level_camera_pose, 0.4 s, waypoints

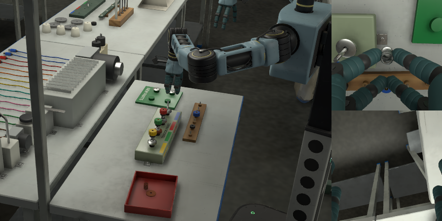R 303 696 2149, 0 100 0, -48 0 -88, 112, tips 19 -66 131, 19 66 131, -19 66 131, -19 -66 131. L 78 863 1783, -1 100 1, 22 -1 97, 9, tips 19 13 130, 19 -13 130, -19 -6 130, -19 6 130. Base. Camera 981, 3 47 88, 100 -6 0
R576674787500600500452500412112t500500500i500500500m500500500r500500500 L520716696499600501522499597009t500500500i500500500m500500500r500500500 B500500500

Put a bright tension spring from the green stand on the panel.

L519713680500600500522500597000t500495498i500509497m500508496r500492496
